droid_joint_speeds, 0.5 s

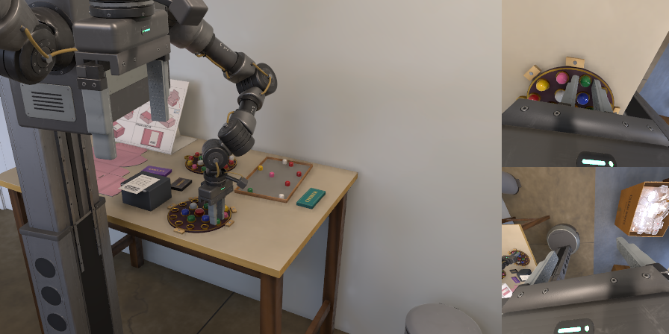R joints -13 138 16 107 -71 43 127, 414 -479 591, 0 0 -100, 0 -100 0, 110. L joints 42 40 -107 117 -56 -53 -41, 220 246 26, 0 0 -100, -27 -96 0, 26. Torso joints 913. Base. Camera 687 -928 779, -27 87 -42, 96 30 0

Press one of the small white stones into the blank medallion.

[0.00, 0.00, 0.01, 0.00, 0.00, 0.00, 0.01, 0.00, 0.14, 0.26, 0.07, 0.09, -0.01, 0.19, -0.17, 0.76, 0.000, 0.000, 0.000, 0.000]
